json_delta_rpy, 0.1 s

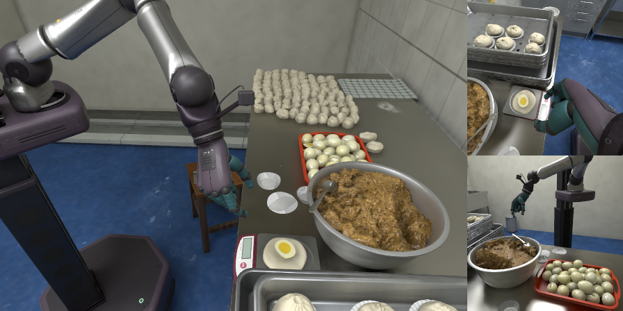R 288 -599 1016, 50 -21 -84, -76 -57 -31, 33, tips 15 14 125, 15 80 125, 6 43 74, -10 40 66, -21 39 60. Camera 12 -913 1424, 50 63 -59, 77 -63 -3

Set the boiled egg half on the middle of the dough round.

{"done": true}
